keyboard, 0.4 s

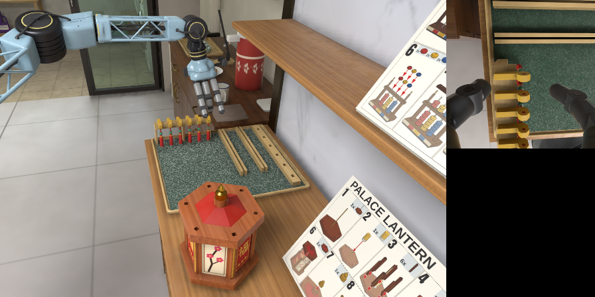R -43 566 1137, 17 98 -3, 23 -7 -97, 75, tips 0 -50 176, 30 124 157, 0 48 178, -30 123 158. Base. Camera 1533, 2 57 82, 100 -3 0

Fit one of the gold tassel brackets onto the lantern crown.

> a1 f21 w7 q1
